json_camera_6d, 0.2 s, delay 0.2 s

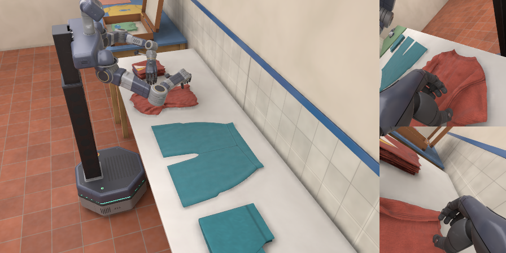R -46 -282 2216, 0 57 82, 7 -82 57, 30, tips 15 24 124, 21 70 125, 4 70 125, -13 70 122, -28 72 109. L -272 -306 2236, -1 79 62, -1 -62 79, 32, tips 15 -23 124, 21 -70 125, 4 -71 125, -13 -71 121, -28 -73 109. Base. Camera 1226, 1 -79 -62
{"right": {"position": [-0.046, -0.282, 2.216], "rotation": [-0.998, -0.055, 0.043, 0.070, -0.819, 0.569], "gripper": 0.030, "thumb": [0.015, 0.024, 0.124], "index": [0.021, 0.070, 0.125], "middle": [0.004, 0.070, 0.125], "ring": [-0.013, 0.070, 0.122], "little": [-0.028, 0.072, 0.109]}, "left": {"position": [-0.272, -0.306, 2.236], "rotation": [-1.000, -0.005, -0.014, -0.008, -0.615, 0.788], "gripper": 0.032, "thumb": [0.015, -0.023, 0.124], "index": [0.021, -0.070, 0.125], "middle": [0.004, -0.071, 0.125], "ring": [-0.013, -0.071, 0.121], "little": [-0.028, -0.073, 0.109]}, "base": [0.000, 0.000, 0.000]}

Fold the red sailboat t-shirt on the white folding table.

{"right": {"position": [-0.034, -0.287, 2.234], "rotation": [-0.998, -0.046, 0.041, 0.060, -0.857, 0.512], "gripper": 0.031, "thumb": [0.015, 0.024, 0.124], "index": [0.021, 0.070, 0.125], "middle": [0.004, 0.070, 0.125], "ring": [-0.013, 0.070, 0.122], "little": [-0.028, 0.072, 0.109]}, "left": {"position": [-0.272, -0.319, 2.261], "rotation": [-0.997, -0.059, 0.050, 0.076, -0.613, 0.787], "gripper": 0.032, "thumb": [0.015, -0.024, 0.124], "index": [0.021, -0.070, 0.125], "middle": [0.004, -0.070, 0.125], "ring": [-0.013, -0.071, 0.122], "little": [-0.028, -0.074, 0.109]}, "base": [0.000, 0.000, 0.000]}
